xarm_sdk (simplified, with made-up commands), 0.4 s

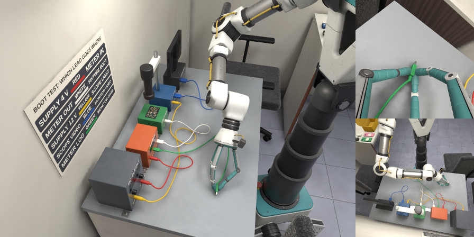R 419 143 814, 35 63 -69, 91 -39 11, 2, tips 0 -14 197, 4 2 199, -3 2 199. Base. Camera 624 592 1635, -12 -69 -71, -99 16 0
arm.set_servo_cartesian([418.6, 143.2, 813.9, 171.3, -45.5, 73.0])
arm.set_gripper_position(8)
arm.move_thumb(0.0, -13.9, 197.1)
arm.move_index(4.2, 1.6, 199.2)
arm.move_middle(-2.6, 1.8, 199.2)
base.move(0.0, 0.0, 0.0)

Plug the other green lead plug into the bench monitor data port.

arm.set_servo_cartesian([417.2, 135.7, 844.0, 173.8, -46.3, 69.8])
arm.set_gripper_position(230)
arm.move_thumb(0.0, 12.0, 186.3)
arm.move_index(-33.6, -19.7, 176.1)
arm.move_middle(33.8, -19.8, 176.0)
base.move(0.1, 0.1, 0.0)
